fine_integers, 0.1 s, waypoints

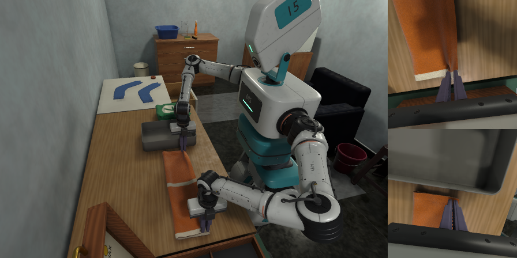R 397 -168 814, 0 0 -100, -100 -5 0, 3. L 382 301 814, 0 0 -100, -100 -5 0, 8. Base. Camera 522 726 1592, -16 -80 -58, -98 18 2
39745,-16811,81368,-22756,21606,-29,312,38179,30094,81418,22763,-21645,-23,773,0,0,0

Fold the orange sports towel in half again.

39755,-16819,81376,-22825,21674,32,135,38157,30161,81320,22826,-21669,26,528,-7,0,-1
